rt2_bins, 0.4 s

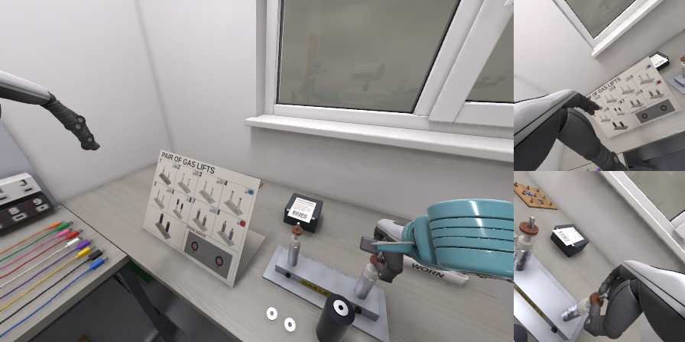R 488 -183 160, 0 0 -100, 98 -20 0, 12, tips 17 26 106, 18 63 108, 6 43 74. L 380 364 398, 0 0 -100, -100 0 0, 96, tips 15 12 123, 21 -106 124, 4 -106 125. Base. Head 12 29. Camera 219 19 500, 86 18 -48, 21 -98 0

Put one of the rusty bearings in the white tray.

0 128 128 131 128 128 128 255 128 134 127 129 123 126 128 128 124 128 128 128 128 128 128 0 128 128 128 128 128 128 128 128 128 128 128 128 128 128
